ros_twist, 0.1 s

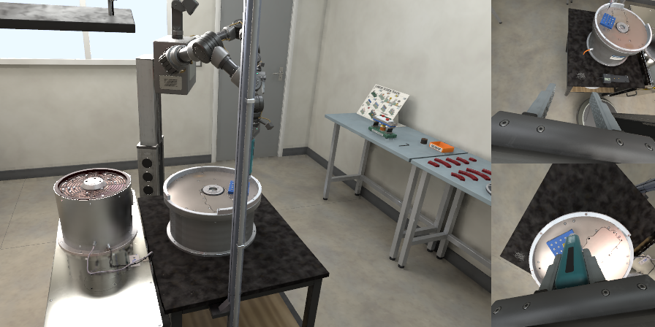R 472 -669 1130, 0 0 -100, -30 -96 0, 34. L 512 50 1235, 11 -63 -77, -98 -18 0, 60. Base. Camera 431 -2162 1711, 2 92 -39, 100 1 6

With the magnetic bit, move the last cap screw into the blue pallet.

right_twist: {linear: {x: -0.069, y: 0.174, z: 0.114}, angular: {x: 0.85, y: -0.65, z: -0.09}}
right_gripper: {position: 0.000}
left_twist: {linear: {x: 0.000, y: 0.000, z: 0.000}, angular: {x: 0.00, y: 0.00, z: 0.00}}
left_gripper: {position: 0.060}
cmd_vel: {linear: {x: 0.000, y: 0.000}, angular: {z: 0.00}}
